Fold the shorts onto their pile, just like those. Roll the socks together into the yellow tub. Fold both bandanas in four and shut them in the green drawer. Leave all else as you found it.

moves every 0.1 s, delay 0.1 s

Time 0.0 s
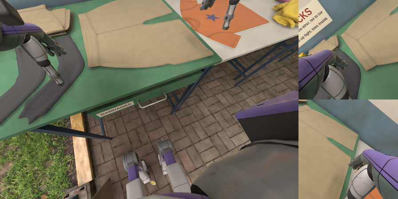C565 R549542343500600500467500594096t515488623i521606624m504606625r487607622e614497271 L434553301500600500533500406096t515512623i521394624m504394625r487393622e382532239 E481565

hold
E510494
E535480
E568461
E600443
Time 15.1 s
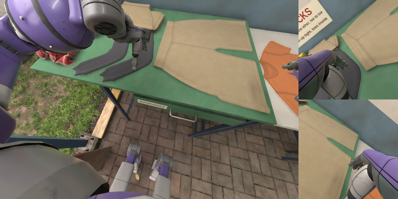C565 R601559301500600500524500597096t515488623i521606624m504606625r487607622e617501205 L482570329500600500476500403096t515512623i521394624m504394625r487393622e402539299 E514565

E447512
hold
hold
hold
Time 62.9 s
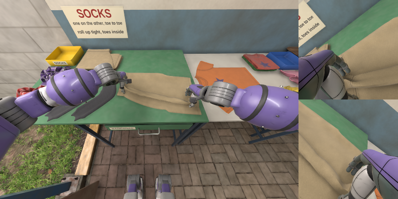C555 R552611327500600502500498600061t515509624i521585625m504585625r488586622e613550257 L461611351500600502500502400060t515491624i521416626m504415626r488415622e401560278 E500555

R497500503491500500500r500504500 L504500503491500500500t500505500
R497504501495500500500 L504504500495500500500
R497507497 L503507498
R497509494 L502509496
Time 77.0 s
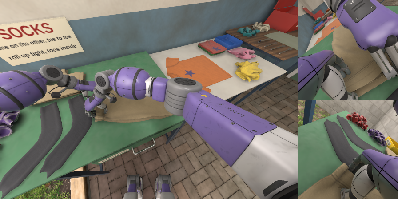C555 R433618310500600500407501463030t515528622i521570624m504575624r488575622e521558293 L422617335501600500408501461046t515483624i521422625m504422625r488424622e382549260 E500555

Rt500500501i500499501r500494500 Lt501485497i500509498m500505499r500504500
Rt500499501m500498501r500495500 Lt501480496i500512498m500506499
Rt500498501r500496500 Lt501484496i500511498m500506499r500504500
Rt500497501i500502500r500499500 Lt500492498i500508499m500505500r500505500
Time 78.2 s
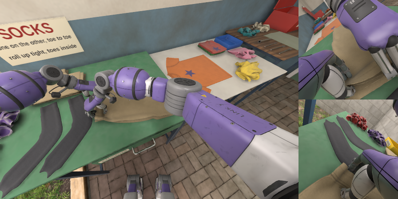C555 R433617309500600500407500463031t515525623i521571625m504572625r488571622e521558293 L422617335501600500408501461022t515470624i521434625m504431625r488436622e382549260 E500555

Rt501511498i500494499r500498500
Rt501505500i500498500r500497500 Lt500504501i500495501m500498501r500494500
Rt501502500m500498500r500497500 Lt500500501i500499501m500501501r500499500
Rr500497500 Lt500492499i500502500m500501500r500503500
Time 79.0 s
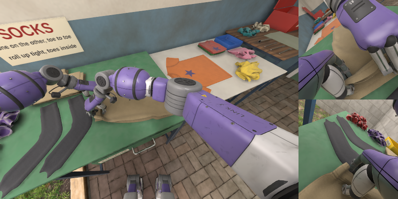C555 R433617310500600500407500463019t515533623i521566625m504568625r488564622e521558293 L422617335501600500408501461012t516461621i521436624m504433624r488434621e382549260 E500555

Rt501510497i500493499m500496499 Lt500493498i499508498m500506499r499503500
Rt502518494i499489497m500493498r500498500 Li499508498r499503500
Rt502521492i499488496m500493498r500498500 Lt501491496i499510497m500506499r500503500
Rt503523489i499487495m500492497r500498500 Lt501490496i500510497r500503500
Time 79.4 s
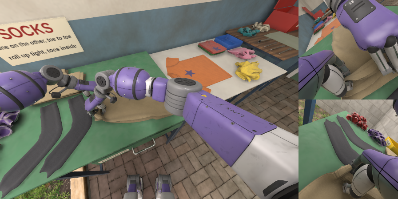C555 R433618310500600500407500463008t515539622i521561624m504564624r488563622e521558293 L422617335500600500408500461002t517456620i520440624m504438623r487438621e382549260 E500555

Rt504524488i500486494m500492497r500497500 Lt501486494i500512496m500505499r500503500
Rt504525487i500484494m501491497 Lt502481490i500516494m500507498
Rt505526486i500483493 Lt502478488i499517493m500508497r500502500
Ri499482493m501492497r500498500 Lt503477487i499519492r500502500
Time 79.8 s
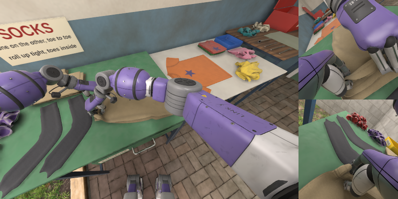C555 R433618310500600500407500463002t515543621i521560624m504560624r488560622e521558293 L422617335500600500408500461000t517454620i521441624m504441623r487442621e382549260 E500555

Rt504526486m500491497r500497500 Lt503477487m501508497
Rt504527486i498481493 Lt503476487i499520492r500501500
Lr500501500
Rt504528485i499480492m500490496r500498499 Lm500508497r500501500
Rr500497499 Lt502476486i498521491m500509497r500502500
Lt502475486
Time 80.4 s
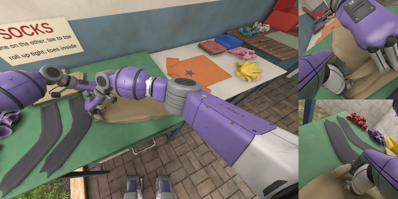C555 R433617310500600500407500463001t516543621i523560625m504559624r487558622e521558293 L422617335500600500408500461000t517454620i522441625m504443624r487444621e382549260 E500555

Rm501490496
Rt504529485 Lt503475486
Li499522491m501509496r500501500
Rt503529484i496480491r500498500
Ri495479491m501489495 Lt503474485
Rt503529483 Lr500501500
R500499499i498478491 L499500500m500509496
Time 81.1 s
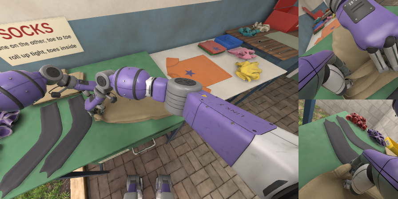C555 R433617310499600500407500463001t516544622i522560625m504559625r487556622e521558293 L422617335500600500408500461000t517454621i521441625m505443624r487445622e382549260 E500555

R501494500 L500496500r500501500
R502490500r500498500 L500492500i498522490
R502489500t504530484 L500489501
R501489500 L501488501r500501500
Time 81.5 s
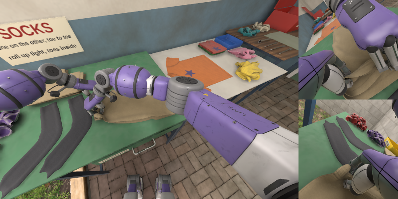C555 R434615310500600500407500463000t516544621i527557625m505559625r487556622e523557294 L422615334500600500408500461000t518453620i524442625m504444624r487446622e382548259 E500555

R501488500t505529484m500488495r500498499 L501489501i491519492m501508497
R502489500t505529483m500487494 L501489500t500475485
R502489500 L502488501r500501500
R501489500 L502488501t500474485i491520491
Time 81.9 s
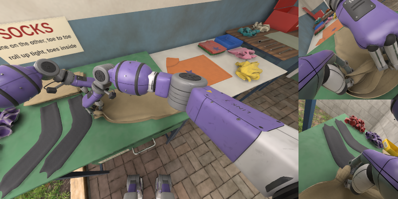C555 R434610310500600500407500463000t515545621i528556625m505560626r487555622e524555295 L423610335500600500408500461000t520452620i529443625m505447623r487447622e381547259 E500555

R501489501r501498500 L501489501m500507496
R501492500 L500493500i493521490m500508496r500501500
Lt502474485i495524490
Li498525489
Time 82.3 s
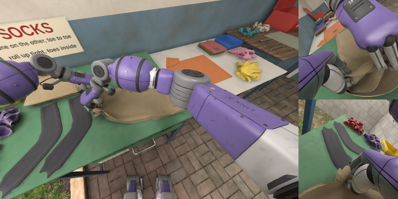C555 R435606310500600500407500463000t514545621i527556624m505560626r487555623e525553296 L423606335500600500408500461000t518451620i522440626m504446623r487448622e381545259 E500555

L500500501i501527488
Lr500501500
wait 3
R500500500 L500499501
R500499500e501499504 L500498501501500500500e498501500
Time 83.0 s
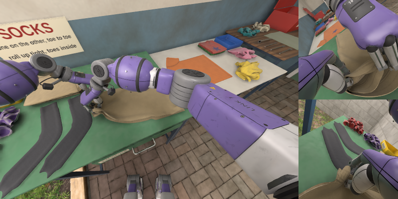C555 R435606310500600500407500463000t514545621i527556624m505560626r488555623e525553297 L423606335500600499408500461000t519451621i520439626m504446624r487450622e381545259 E500555

Re503503506 Le497504500
Re503507507 L499500500500500500500e497508500
Re503509507 Le497510500
Re503510507 Le497512500
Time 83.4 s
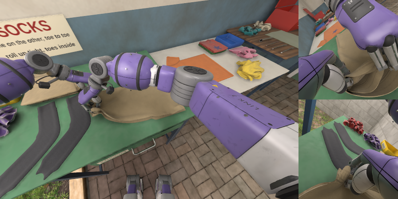C555 R435602309500600500407500463000t514545621i527556624m505560626r488555623e526550297 L423602334500600500408500462000t519451621i520439626m504446624r487450622e380543258 E500555

Re502511507 Le497513500
Re502511507 Le497513500
Re502509506 Le498512501
R500500500e501508505 L500499501e498511501
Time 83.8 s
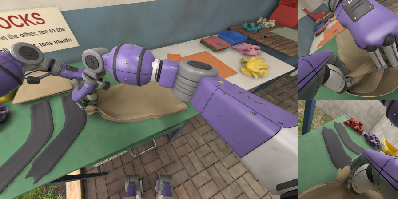C555 R435593306500600500407500463000t514545621i527556624m505560626r488555623e527547298 L423593331500600500408500462000t519451621i520439626m504446624r487450622e378540255 E500555

Re501507504 Le499509501
R500501499 L500500500
Re500502501 Le500503500
hold
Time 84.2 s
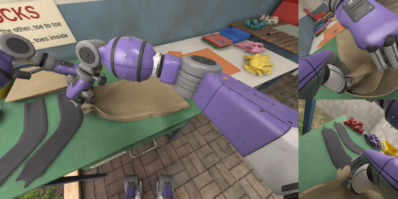C555 R435588305500600500407500463000t514545621i527556624m505560626r488555623e527544298 L423588330500600500408500462000t519451621i520439626m504446624r487450622e378538254 E500555

hold
hold
hold
R503489501e504487504 L503489502
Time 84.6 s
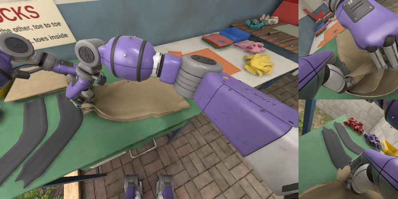C555 R435587305500600500407500463000t514545621i527556624m505560626r488555623e527544298 L423587330500600500408500462000t519451621i520439626m504446624r487450622e378539254 E500555

R507477502e508472508 L507477504
R511472504e511469508 L511472505
R512475504e511484504 L513474505
R514475505 L514475507
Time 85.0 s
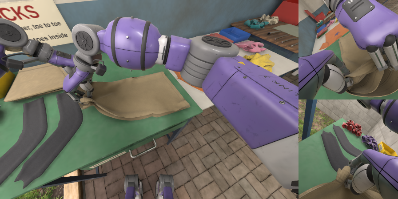C555 R438577306500600500407500463000t514545621i527556624m505560626r488555623e530535300 L427578331500600500408500462000t519451621i520439626m504446624r487450622e378537256 E500555

R516477506 L516477507
R518479507 L517479508
R519481506 L519480508
R521482508499500501500 L522481510500498500500
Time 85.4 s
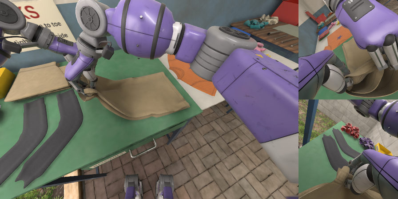C555 R445568309500600500407500463000t514545621i527556624m505560626r488555623e536531302 L434568334500600500408500462000t519451621i520439626m504447624r487450622e381536261 E500555

R525483510 L525482511500497500500
R529483511499501502500 L529483512500496500500
R533483512499501502500 L532483514500496500500e515493522
R536485513499500502500 L536484515500496500500
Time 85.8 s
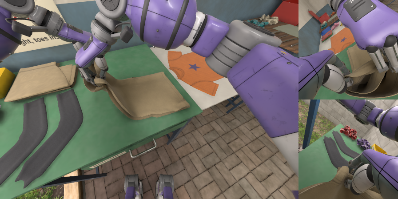C555 R457560314497600499407497464000t514545621i527556624m504560626r488555623e546529302 L445561339500600500409500458000t519451621i520439626m504447624r487450622e386535270 E500555

R538486514499500502500e529496498 L537485516500496500500
R539488515e530495496 L538487516500496500500
R539489515499500502500e529497495 L538489516501496500500
R538493514498501502500e527502494 L537492516501496500500
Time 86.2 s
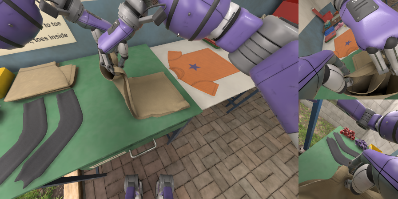C555 R473554320494600498407494464000t514545621i527556624m504560626r488555623e559527301 L462554345500600499412499453000t519451621i520439626m504447624r487450622e395531281 E500555

R536496514 L536496515500496500500
R535500514499500501500 L535500515500496500500
R535503513499500502500 L534502515501497500500
R535507513499501502500 L533506514501497500500
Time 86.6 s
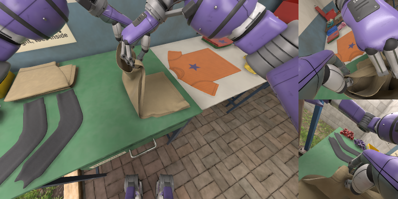C555 R488553326491600497407490465000t514545621i527556624m504560626r488555623e569529299 L477553351500600499414499448000t519451621i520439626m504446624r487450622e406529290 E500555

R534510513499501502500 L533509514501497500500
R533512513499501502500e519506492 L532511514500497499500e526500512
R533514513499501502500 L532513514500497499500e526501511
R531515512499501501500 L530514513501497500500e526503510
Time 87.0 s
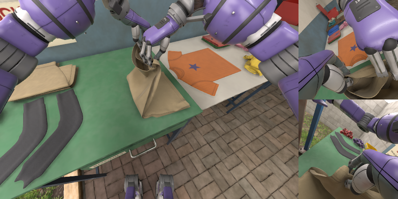C555 R503557332487599496407486467000t514546621i527556624m504560626r488555623e578532295 L491557357500600499416500445000t519451621i520439626m504446624r487450622e418529296 E500555

R530516511499501501500 L529516513501497500500e526504509
R528517510499501502500 L526517512501496500500
R525518509499501502500 L523517511
R522518508499501502500 L520518510500498500500
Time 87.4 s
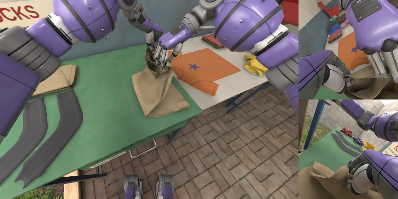C555 R515563336484599495407483469000t513546621i527555624m504560626r487556623e584535292 L503563361500600500419500441000t519451621i520439626m504446624r487450622e429531300 E500555

R520519507 L518518509500498500500
R519521507499501501500 L517520508501498500500
R518522507499501502500 L516521508
R517524506499501502500 L515523508501499500500
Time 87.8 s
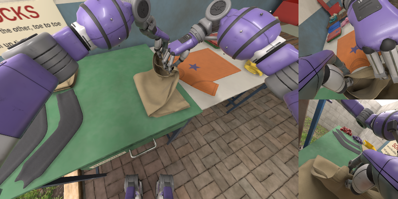C555 R523571340481598494407480470000t513546621i527555624m504560626r487556623e586539290 L512571365500600499420500440000t519451621i520439626m504446624r487450622e438534301 E500555

R516525505499501502500 L514525507
R515528505 L512527506500498500500
R513529505500501501500 L511528506
R511530504500501502500t507528484e499509498 L509529506
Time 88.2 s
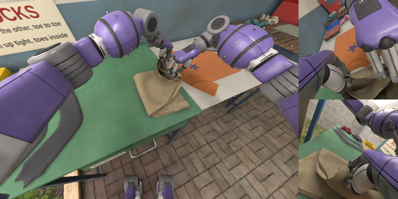C555 R529582342477597493407476471000t513546621i527555624m504560626r487556623e586544288 L518582367500600499421500439000t519451621i520439626m504446624r487450622e445538301 E500555

R509529503499501502500 L507528505501499500500
R505519501 L503518503
hold
L499501501
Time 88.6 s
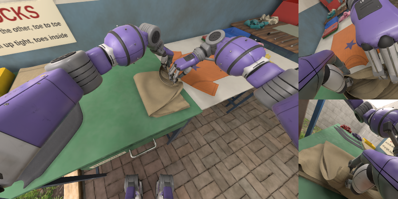C555 R532591344475596492408473473000t513546621i527555624m504561626r487556623e585548288 L521591368500600500421500438000t519451621i520439626m504446624r487450622e450543300 E500555

hold
hold
R504502500500500499500 L501501502
R507502501500500498500t506523488i493486494m500488495r500498499 L504501503t501479488i500524490m501507497r500499500
R507502501500500498500t504507497i493494497m500493497r500501499 L505500503t498495497i500514495m500501499r500494500
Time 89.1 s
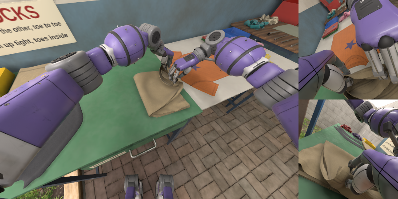C555 R532591344475597493407474473000t513546621i527555624m504561626r487556623e585548288 L521591369500600500421500438000t519451621i520439626m504446624r487450622e451543301 E500555

R506502501501500498500t503492502i495501500m500498498r500503499 L504500503t497509503i502505499m500496501r500493500
R505502501501500498500t504485504i498506501m500502499r500507499 L503501503t496517503i503498499m500490501r500492500
R505501502500500498500t504487503i499503501m500500499r500504499 L504501502t495514503i501501499m500494502r500496500
R504500502500500498500t503486501i499508500m500506500r500506499 L504500501t497514501i500494499m500492500r500492500
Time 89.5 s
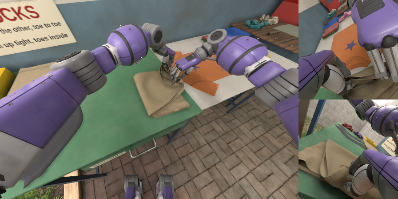C555 R535591344478597494407477472007t514538623i521559625m504560625r487560622e585547288 L523591370500600500422500438004t517460623i521441626m504442625r487442622e454543301 E500555

R503500501t501496500i500502500m500502500r500501500 Lt500504500i500498500m500498500r500496500
R502500501501500498500t499495500i500506500m500506500r500506500 L502500500t501506500i500493500m500494500r500492500
R502500501t499500500i500503500m500503500r500503500 L502500500t501501500i500497500m500498500r500497500
R501500501500500498500t499495500i500506500m500507500r500507500 Lt500506500i500493500m500493500r500493500
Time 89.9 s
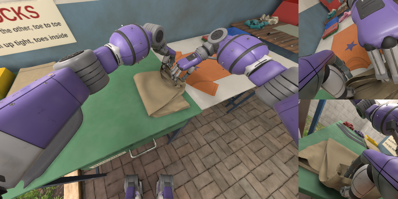C555 R536591345480598494406479472023t516527625i521565626m504565625r487565622e585547288 L524591370500600500422500438021t515472624i521436625m504435625r487435622e456542300 E500555

Rt500499500i500502500m500502500r500502500 L501500501t500502500i500498500m500498500r500498500
R500500500501500499500t500494500i500506500m500506500r500506500 Lt500506500i500493500m500493500r500494500
R501500500501500498500 Lt500505500r500495500
R500498499501500496500 L500498499500501500500
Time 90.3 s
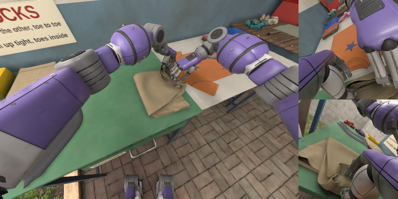C555 R537591345482598495406481472032t515523625i521570626m504571625r487571622e585546288 L525591370500600500422500438032t515476624i521430625m504430625r487429622e457542300 E500555

R497495499502499495500 L499496499500502500500
R497492498502499495500 L498492498500502500500
R497489498502499495500 L498489497500502500500
R496486497501499495500 L497486497500502500500e492491503
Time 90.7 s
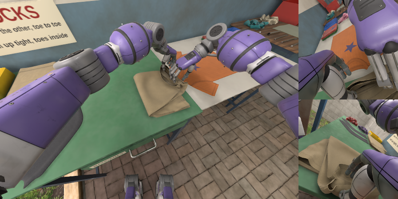C555 R536589345489599497405489471039t515520625i521574625m504574625r487574622e586545288 L524590370500600500420500440040t515480624i521426625m504426625r487425622e456542301 E500555

R495484497501499495500 L496484496500502500500
R495483497502499495500 L496483496500502500500
R495483497502499495500 L497483496500502500500
R497490497501499496500 L497490497499502500500
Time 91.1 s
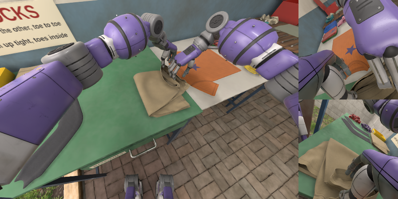C555 R535582344497600499405497469039t515520625i521574625m504574625r487574622e587541289 L523583368500600500418500442040t515480624i521426625m504426625r487425622e452538301 E500555

R499497499 L499497499
L500500501500500500500
hold
hold
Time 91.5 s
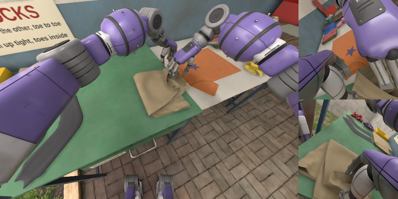C555 R534580343500600500405500468039t515520625i521574625m504574625r487574622e587539289 L522580368500600500418500443040t515480624i521426625m504426625r487425622e451537302 E500555

hold
hold
hold
hold
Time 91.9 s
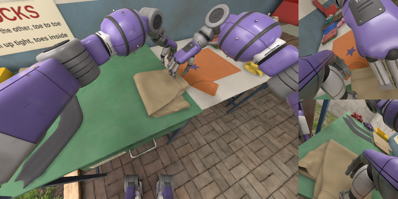C555 R534580343500600500405500468039t515520625i521574625m504574625r487574622e587539289 L522580368500600500418500443040t515480624i521426625m504426625r487425622e451537302 E500555

hold
hold
hold
hold
R498499496500508500500t500499500i500501500m500501500r500501500e510497494 L491500496500501500500t500501500
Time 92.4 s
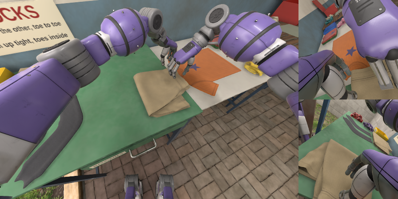C555 R534580343500600500405500468039t515520625i521574625m504574625r487574622e587539289 L522580368500600500418500443040t515480624i521426625m504426625r487425622e451537302 E500555

R496497493500515500500t500498500r500502500 L483500493t500502500i500499500m500499500r500499500
R495496491500517501500i500501500 L479500493500501499500
R495497491500518501500i500501500m500501500 L479500493500502499500i500498500m500498500r500498500
R495498492500518501500t500499500i500501500 L480500493500502499500
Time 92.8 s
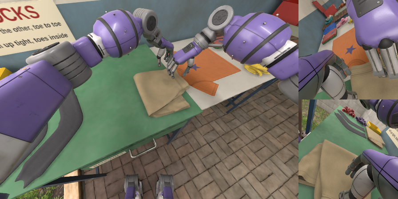C555 R533579341500600500401500486042t515518624i521575626m504575625r487576622e593539285 L516580366501600500417501444042t515482624i521425625m504425625r487425622e443539301 E500555

R495498492500517500500t500499500i500502500m500502500r500501500 L482500493500502499500t500501500r500498500
R494498491500518500500t500499500 L481501493500502499500m500499500
R494498491500518501500t500498500r500502500 L482501493500502499500t500502500i500499500m500499500
R494499492500518500500i500501500 L483500493500502499500m500499500
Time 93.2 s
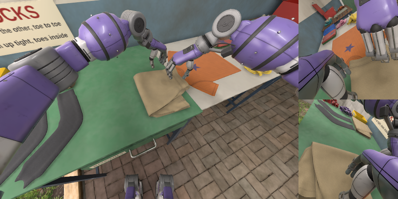C555 R530578337501600500401500513045t515517624i521577626m504577625r487577622e599539279 L508580362502600501415502447044t515483624i521424625m504423625r487423622e433541299 E500555

R494500492500517500500t500498500i500501500m500501500e510494491 L484500494500502499500t500502500i500498500m500499500r500499500
R493499491500517500500i500501500 L485500495500502500500m500499500
R494499491499518500500i500502500m500502500r500501500 L485500495500502500500m500498500r500498500
R493499492500518501500t500499500i500501500 L486500495501502499500t500501500e484500494
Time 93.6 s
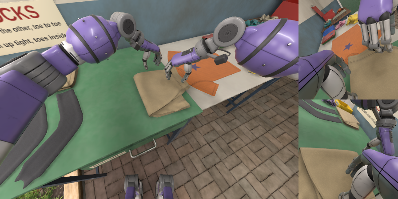C555 R527578333501600500408501539047t515515624i521578625m504578625r487578621e604537275 L501580360503600501414504450048t515485624i521422625m504422625r487422622e426542297 E500555

R493500492500518501500t500498500i500501500r500502500 L486500494t500502500i500498500r500498500e484499494
R492500491500517500500i500501500 L487500495500502499500
R492500492500517500500i500502500m500501500r500502500 L488500496m500499500
R492500492500518500500 L489500496500502499500
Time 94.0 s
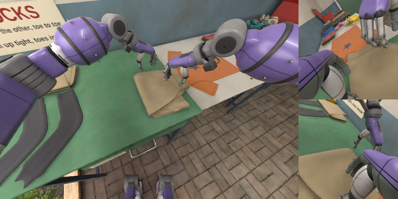C555 R524578330500600500422500562050t515514624i521579625m504579625r487580621e605536274 L495580358505600503412505452051t515486624i521420625m504421625r487420622e419543295 E500555

R492500492499518500500t500499500m500502500 L490500497t500501500i500499500m500498500r500499500
R491500492499518500500i500501500 L492500497500502499500
R491500492500518500500 L492500497500502499500
R491501492501518500500 L493501497501502500500
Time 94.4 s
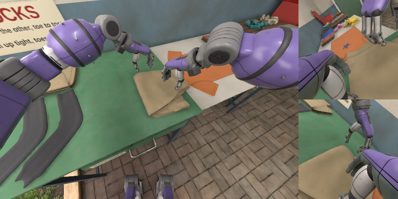C555 R521578326500600499441500581053t515513625i521581625m504581625r487581621e604537276 L490580356506600503411507454053t514487624i522419625m504419625r487419622e415543293 E500555

R491501492502517500500e489501511 L494501498
R491502492502517500500 L494502498500501499500
R490502491502517500500 L494502497
R489504491501517499500 L494503498500501499500
